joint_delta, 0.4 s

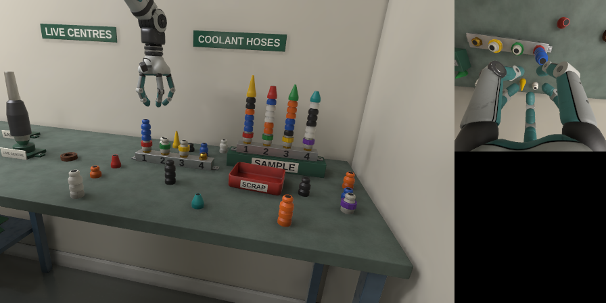R joints -39 54 75 0 50 -58, 565 408 1071, 0 0 -100, -12 99 0, 46, tips 0 -31 147, 30 -10 146, 18 25 147, -18 25 147, -29 -9 146. Torso joints 911. Base. Camera 386 -543 1231, 42 85 -33, 90 -42 6

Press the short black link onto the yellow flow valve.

R499501499500501501500t500500500i500500500m501501499r500500500l500500500 B583458556
